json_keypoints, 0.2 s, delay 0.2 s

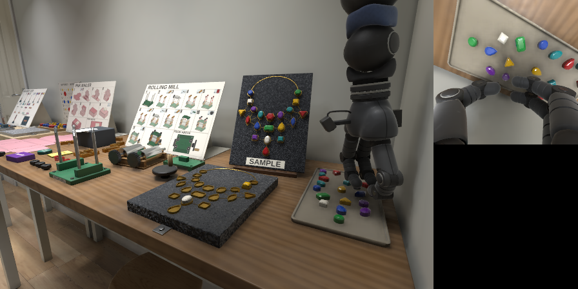R -187 -890 37, -8 -9 -99, 77 -64 -1, 18, tips 0 -21 159, 15 20 160, -15 20 160. Base. Camera -388 -424 228, 84 -50 -23, -51 -86 -1
{"arm": {"points": [-177.2, -879.0, 156.4, -201.9, -877.8, 37.4, -172.6, -902.3, 37.2], "thumb": [0.0, -21.1, 159.2], "index": [15.2, 19.6, 160.3], "middle": [-15.2, 19.5, 160.1]}, "base": [0.0, 0.0, 0.000]}

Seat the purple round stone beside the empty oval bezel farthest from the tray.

{"arm": {"points": [-177.1, -879.8, 138.6, -201.9, -878.4, 19.7, -172.3, -903.1, 19.5], "thumb": [0.0, -20.9, 159.0], "index": [15.2, 19.2, 160.4], "middle": [-15.2, 19.7, 160.0]}}
